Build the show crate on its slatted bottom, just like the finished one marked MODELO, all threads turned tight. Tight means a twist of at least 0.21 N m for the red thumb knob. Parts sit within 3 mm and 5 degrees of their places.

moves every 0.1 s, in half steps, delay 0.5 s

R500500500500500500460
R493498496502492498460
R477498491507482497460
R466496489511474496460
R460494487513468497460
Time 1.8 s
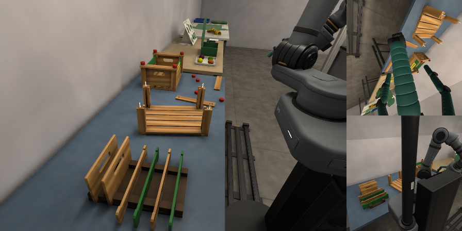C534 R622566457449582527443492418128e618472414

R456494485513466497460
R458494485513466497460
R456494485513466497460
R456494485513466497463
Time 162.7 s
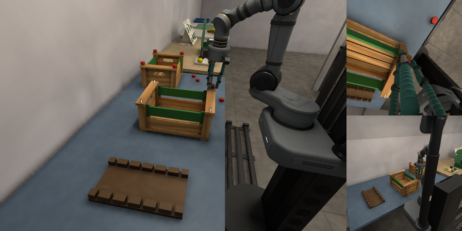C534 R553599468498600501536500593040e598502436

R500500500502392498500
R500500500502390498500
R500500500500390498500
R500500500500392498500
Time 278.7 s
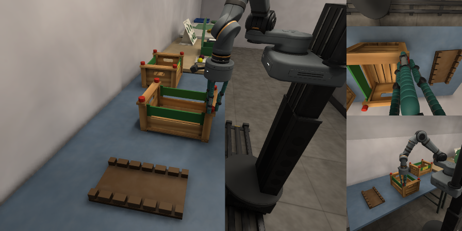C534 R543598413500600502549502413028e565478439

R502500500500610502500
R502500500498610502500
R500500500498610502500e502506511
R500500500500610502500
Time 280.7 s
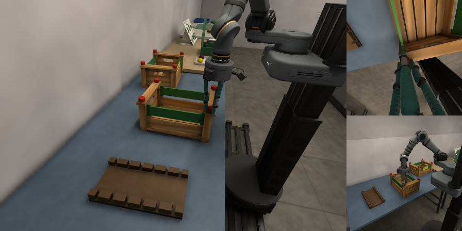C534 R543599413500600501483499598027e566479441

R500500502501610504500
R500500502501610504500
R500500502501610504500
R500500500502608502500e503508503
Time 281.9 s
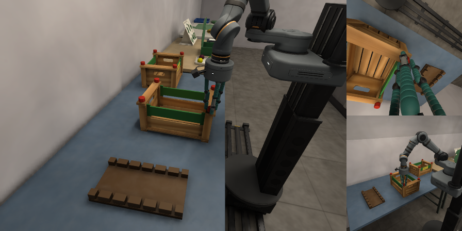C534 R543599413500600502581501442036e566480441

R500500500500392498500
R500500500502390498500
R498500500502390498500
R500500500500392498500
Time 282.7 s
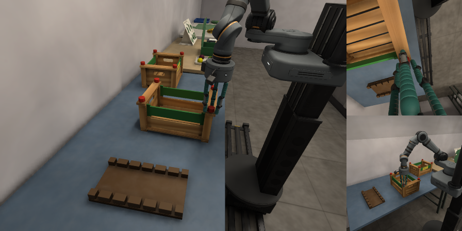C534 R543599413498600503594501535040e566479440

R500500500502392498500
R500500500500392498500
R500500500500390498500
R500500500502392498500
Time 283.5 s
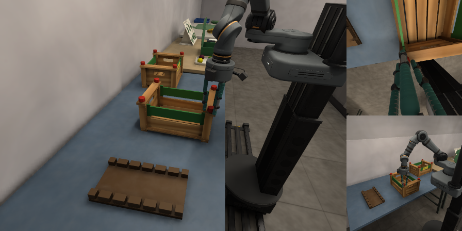C534 R543599413498600500457499590040e566478441

R500500500502392500500
R500500500502390498500
R500500500502390498500e502508502
R500500500500392498500
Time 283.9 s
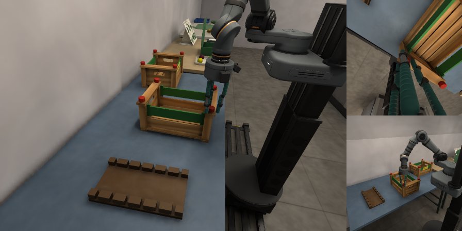C534 R543599413500600500402500518040e565478440

R500500502500392498500
R500500500500392500500
R500502498502390500500
R500500500502390500500
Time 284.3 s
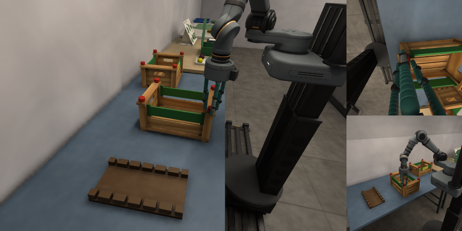C534 R543599413501600501415501448040e565478440

R500500502502400498500
R500500502500438498500
hold
R500500500500498500500
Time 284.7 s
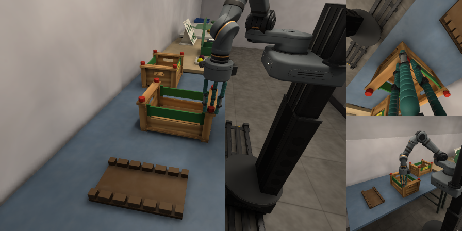C534 R543599413501600501481502402040e565479440

R500500500500500500460
hold
hold
R500500500
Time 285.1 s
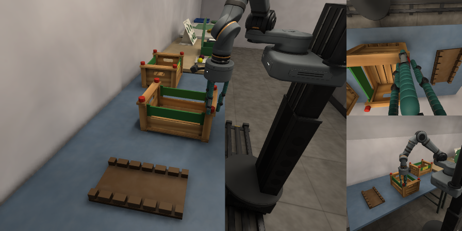C534 R543599413500600503548502412040e565479439

hold
hold
hold
hold
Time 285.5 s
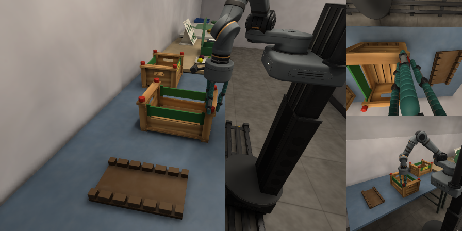C534 R543599413500600503549502413033e565479439

hold
hold
R500500500500546502500
R500500500500594502500
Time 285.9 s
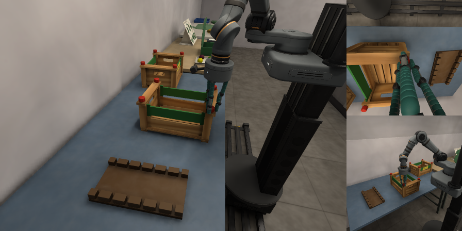C534 R543599413500600503549502413028e565479439

R500500500500610502500
R500500500500608502500
R500500500499608504500
R500500500499608504500
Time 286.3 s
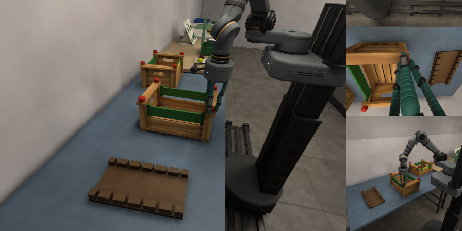C534 R543599413500600503545502411027e565479439

R500500500499608504500
R500500500500610502500
R500500500500608502500
R500500500499608504500
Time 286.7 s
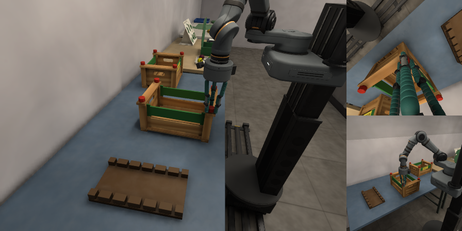C534 R543599413502600502475502403027e565479440

R500500500499610504500
R500500500500610502500e507504508
R500500500500608502500
R500500500499610504500
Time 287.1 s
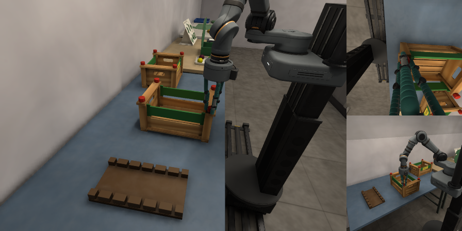C534 R543599413501600500407502463027e565479440

R500500500499610504500
R500500500499608504500
R500500500499608504500
R500500500499610504500
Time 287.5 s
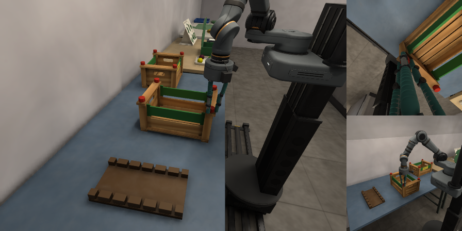C534 R543599413500600500410500544027e565479441

R500500500499610504500
R500500500501610504500
R500500500501610504500
R500500500501608504500
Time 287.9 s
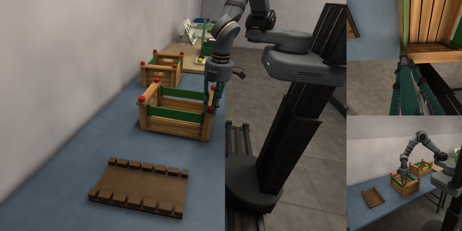C534 R543599413500600500462500593027e566479441

R500500500501608504500
R500500500501608504500
R500500500503608505500
R500500500503610505500
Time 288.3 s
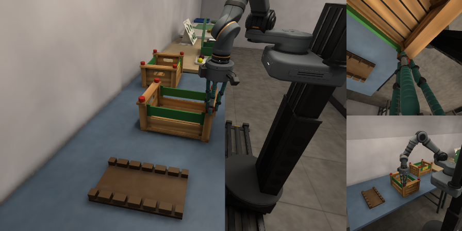C534 R543599413500600501544499590027e566479441

R500500500502610502500
R500500500502602502512
R500500500502564502500
hold
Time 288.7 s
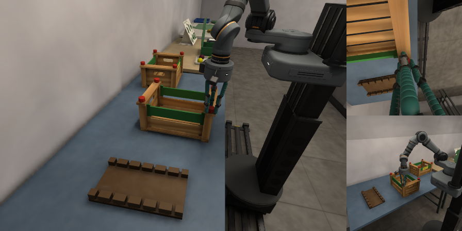C534 R543599413500600501598500519027e566480441

hold
R500500502502500500500
hold
R500500500500492500500
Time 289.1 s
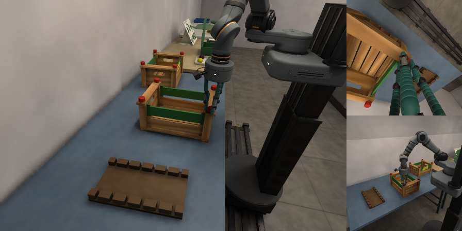C534 R543599413500600502587501450028e566480441

R500500500500456500500
R500500500500418500500
R500500500500400498500
R500500500502398498500
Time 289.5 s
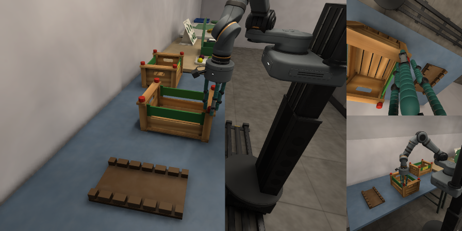C534 R543599413500600503581502442040e566480440

R500500500502398500500
R500500500500398500500
R500500500500398498500
R500500500502398498500
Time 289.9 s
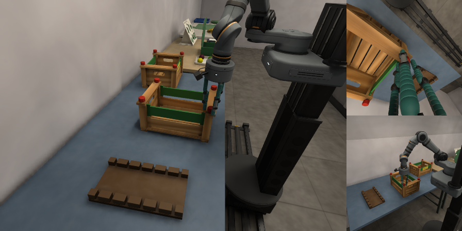C534 R543599413499600503596502471040e566479440

R498500500502398498500
R500500500500398498500
R500500500500398498500
R500500500500398500500
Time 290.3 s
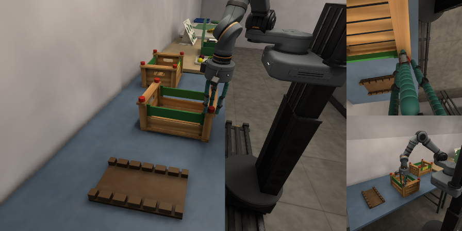C534 R543599413498600502588501547040e566479440

R500500498500398500500
R500500500502398498500e501506506
R500500500502398498500
R500500500502398498500
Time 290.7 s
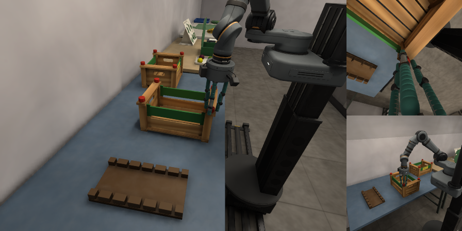C534 R543599413498600501520499598040e566478440

R500500500500400498500
R500500500500398498500
R500500502500398498500
R500500500502398500500
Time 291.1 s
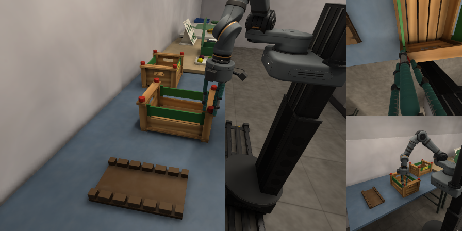C534 R543599413498600500454499589040e566479441

R500500500502398500500
R502500500502404498500
R500500500500440498500
hold
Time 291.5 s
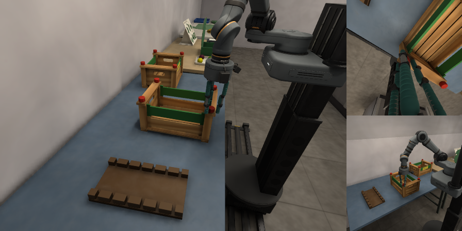C534 R543599413500600500402500521040e565479441

hold
R500500500500500500486
hold
hold
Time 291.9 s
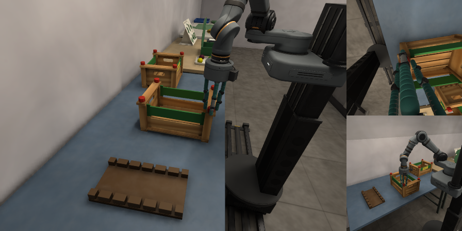C534 R543599413500600501410501456040e565479440

hold
hold
hold
R500500500500544502500
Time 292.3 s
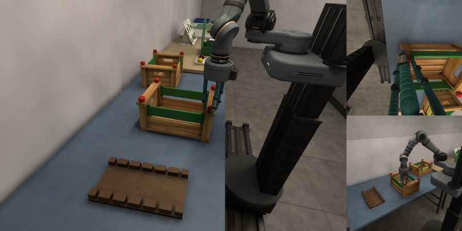C534 R543599413501600501415501448035e565479440

R500502500500588502500
R500502500500602502500
R500502500498604500500
R500502500498604500500
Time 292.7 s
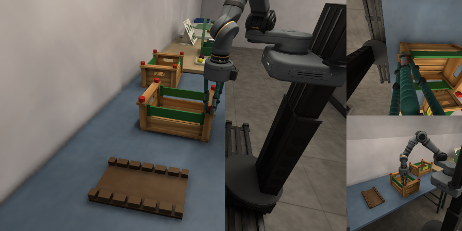C534 R543599413501600501415501448028e565479440

R500502500500604502500
R500500500500602502500
R500500500498602502500
R500500500498602502500
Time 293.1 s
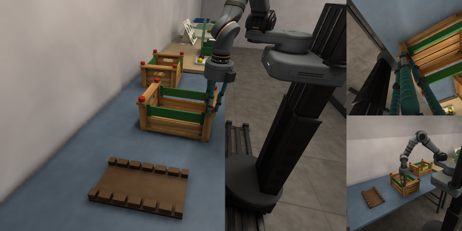C534 R543599413500600500402500517028e565479440

R500500500498604502500e503502503
R500500500498604502500
R500500500498602502500
R500500500500602502500
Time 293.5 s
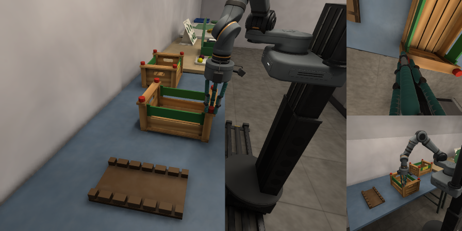C534 R543599413499600501435499576028e565478440

R500502500500604502500
R500502500498604502500
R500502500500602502500e503506505
R500502500500602502500
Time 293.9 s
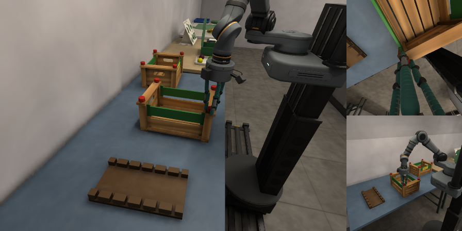C534 R543599413499600501508499600028e566479440

R500502502500604502500
R500500500500606502500
R500500500500602502500
R500502502500566502500
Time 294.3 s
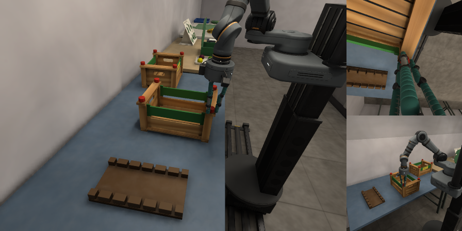C534 R543599413499600502576500565029e566479440

hold
hold
hold
R500500502500502500512
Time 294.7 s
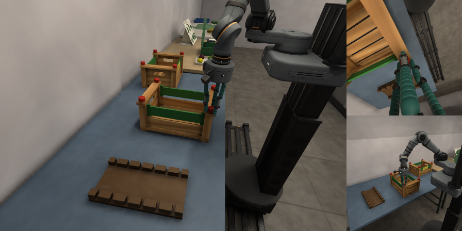C534 R543599413499600503599501485029e566480440

hold
hold
hold
R500500498
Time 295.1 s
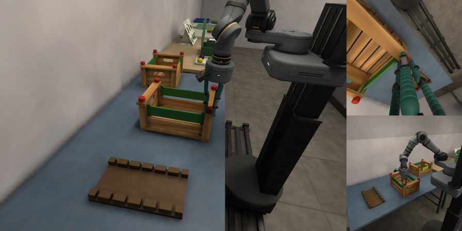C534 R543599413499600503597502476028e566480440

hold
R500486498500498500540
R500462500
R500436500
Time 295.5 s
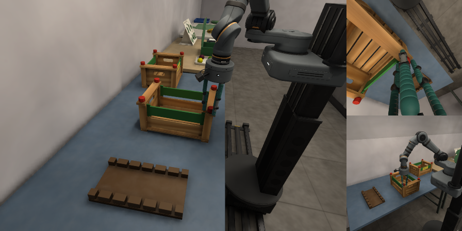C534 R543599413499600503597501475040e566480440

R500416500
R500408500
R500410500
R500420500
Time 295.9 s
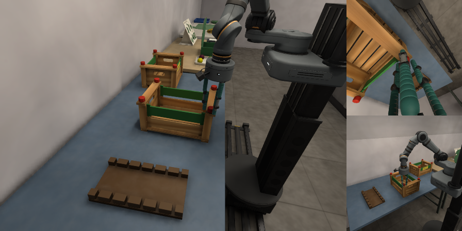C534 R543597413499600503597502476043e566479441

R500436500
R500460500
hold
R500498500
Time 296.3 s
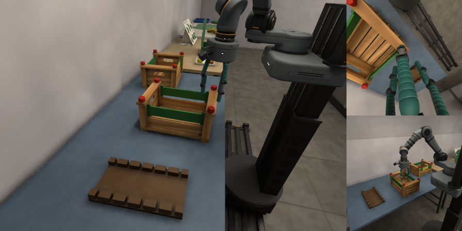C534 R543579413499600502597502475075e571470447

hold
hold
hold
hold
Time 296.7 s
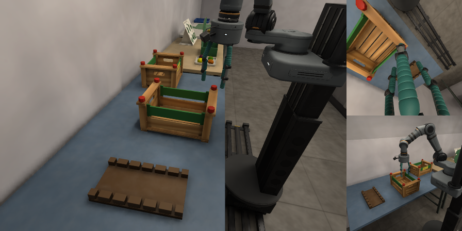C534 R543567413499600502597502476080e575465451

hold
hold
hold
hold
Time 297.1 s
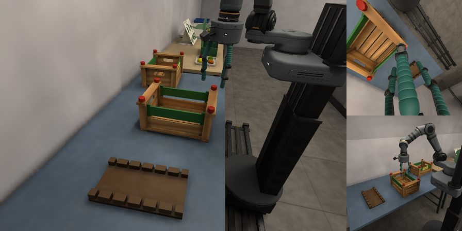C534 R543567413499600503597501476080e575465451

hold
hold
hold
hold
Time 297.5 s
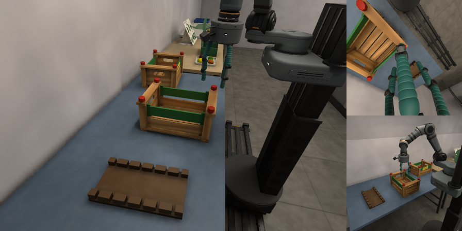C534 R543567413499600503597501476080e575465451

done
